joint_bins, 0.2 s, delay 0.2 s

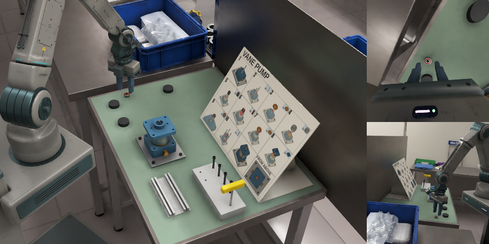R joints -24 35 -18 117 20 31 -21, 498 67 41, 0 0 -100, 20 -98 0, 36. Torso joints 509. Base. Camera -439 -954 1047, 60 47 -65, 63 -78 1

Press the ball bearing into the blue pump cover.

127 128 127 128 128 127 129 83 128 128 128 128
